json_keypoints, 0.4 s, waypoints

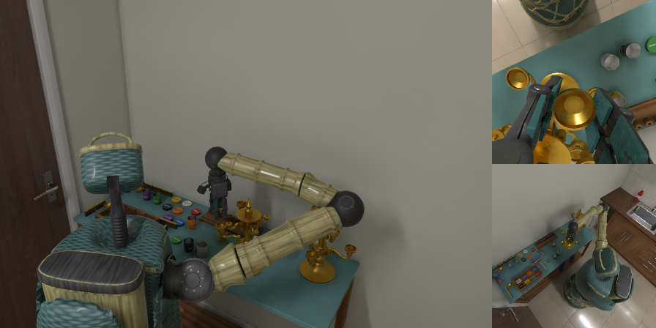R 426 -225 282, 3 -3 -100, 89 46 1, 40. Camera -870 -461 1174, 88 9 -46, 13 -99 4
{"arm": {"points": [422.9, -221.7, 401.9, 399.4, -239.0, 281.7, 452.9, -211.5, 282.3]}}

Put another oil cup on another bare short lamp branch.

{"arm": {"points": [411.5, -236.2, 406.8, 391.3, -252.6, 286.9, 436.0, -228.5, 286.9]}}
